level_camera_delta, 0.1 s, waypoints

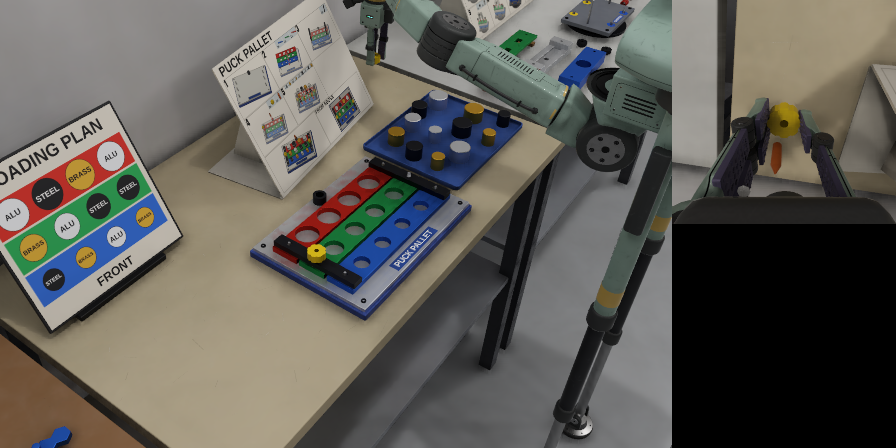R 107 911 1685, -1 100 1, -42 0 -91, 30. Base. Camera 985, 1 66 75, 100 -1 0

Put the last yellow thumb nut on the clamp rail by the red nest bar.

R523481430500500499490 B500500500
